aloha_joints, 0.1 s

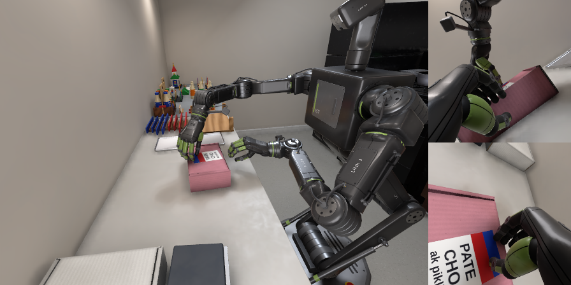R joints 85 19 -83 72 83 -57 -7, 595 7 927, 6 -4 -100, 53 85 0, 26, tips 11 25 125, 21 66 125, 4 68 125, -12 69 122, -28 71 109. L joints 41 25 -87 125 -43 -83 81, 436 -15 899, 76 -16 -63, -62 12 -77, 24, tips 15 -28 124, 21 -66 126, 4 -66 125, -12 -66 121, -28 -69 109. Torso joints 372. Base. Camera 554 696 1312, -5 -90 -44, -100 8 -5
[0.724, 0.438, -1.515, 2.182, -0.754, -1.454, 1.414, 0.25, 0.015, -0.028, 0.124, 0.021, -0.066, 0.126, 0.004, -0.066, 0.125, -0.012, -0.066, 0.121, -0.028, -0.069, 0.109, 1.481, 0.324, -1.440, 1.249, 1.452, -0.993, -0.119, 0.28, 0.011, 0.025, 0.125, 0.021, 0.066, 0.125, 0.004, 0.068, 0.125, -0.012, 0.069, 0.122, -0.028, 0.071, 0.109, 0.372, 0.000, 0.000, 0.000]

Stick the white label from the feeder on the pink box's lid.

[0.753, 0.465, -1.517, 2.145, -0.714, -1.385, 1.457, 0.25, 0.015, -0.028, 0.124, 0.021, -0.067, 0.126, 0.004, -0.066, 0.125, -0.012, -0.066, 0.121, -0.028, -0.069, 0.109, 1.478, 0.325, -1.449, 1.250, 1.452, -1.010, -0.121, 0.29, 0.014, 0.026, 0.124, 0.022, 0.070, 0.126, 0.004, 0.068, 0.125, -0.012, 0.069, 0.122, -0.028, 0.071, 0.109, 0.371, 0.000, 0.000, 0.000]
